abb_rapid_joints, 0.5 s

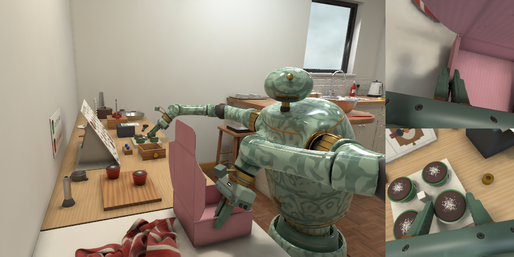R joints 115 79 -96 63 -93 51 -27, 654 -669 54, 70 -9 -71, -11 -99 1, 57. L joints 140 70 -114 132 -135 91 46, 538 304 58, 46 7 -89, 15 -99 0, 6. Torso joints 114. Base. Camera 736 855 448, -21 -95 -23, -98 21 3
T_ROB_R: MoveAbsJ [114.7,78.7,-95.7,62.7,-93.0,51.3,-27.2], vmax, fine, tool0;
T_ROB_R: g_MoveTo 57.3;
T_ROB_L: MoveAbsJ [139.7,69.5,-114.3,132.1,-134.7,91.0,46.3], vmax, fine, tool0;
T_ROB_L: g_MoveTo 6.3;
Set_torso [114.4];
Set_base [0.0,0.0,0.0];

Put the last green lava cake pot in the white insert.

T_ROB_R: MoveAbsJ [113.5,78.8,-95.8,63.2,-92.4,49.7,-26.5], vmax, fine, tool0;
T_ROB_R: g_MoveTo 64.3;
T_ROB_L: g_MoveTo 6.5;
Set_base [0.0,0.1,0.0];
